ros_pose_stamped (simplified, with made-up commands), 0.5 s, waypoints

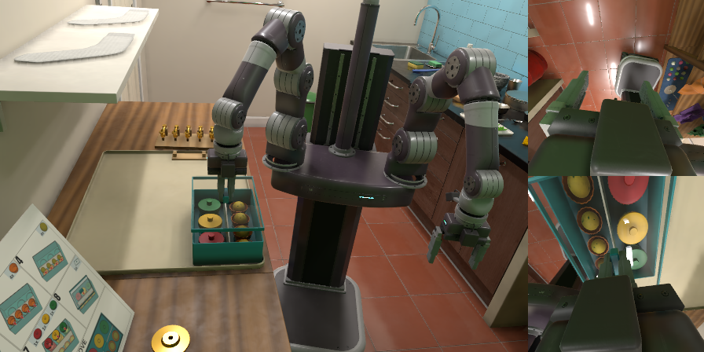R 320 -318 107, 0 -1 -100, 27 -96 1, 13. L 351 272 27, 0 0 -100, 0 -100 0, 94. Base. Camera 1191 -152 681, -86 -7 -50, -13 99 8
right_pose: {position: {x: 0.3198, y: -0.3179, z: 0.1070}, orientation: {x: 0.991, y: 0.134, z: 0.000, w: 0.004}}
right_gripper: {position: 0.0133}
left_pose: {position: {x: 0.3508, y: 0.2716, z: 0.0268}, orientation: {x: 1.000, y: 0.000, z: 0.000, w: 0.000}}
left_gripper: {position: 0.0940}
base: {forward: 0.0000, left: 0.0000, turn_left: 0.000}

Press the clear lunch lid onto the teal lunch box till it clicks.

right_pose: {position: {x: 0.3489, y: -0.3090, z: 0.1044}, orientation: {x: 0.991, y: 0.134, z: 0.000, w: 0.003}}
right_gripper: {position: 0.0000}
left_pose: {position: {x: 0.3515, y: 0.2717, z: 0.0260}, orientation: {x: 1.000, y: 0.000, z: -0.001, w: 0.000}}
base: {forward: -0.0001, left: 0.0001, turn_left: 0.000}
